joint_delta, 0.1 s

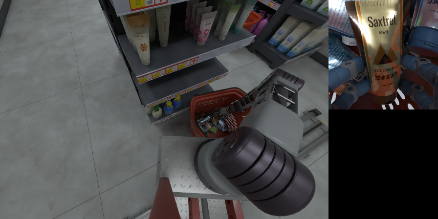R joints 42 98 68 38 27 -145, 740 -281 139, 8 31 -95, 36 88 31, 45, tips 18 -30 146, 18 31 147, -18 28 146, -18 -26 145. Torso joints 154. Base. Camera 308 193 1104, 44 2 -90, 5 -100 0

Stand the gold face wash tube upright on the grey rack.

R504488513499500497485t500514496i500478494m500483495r500515495 B500500500
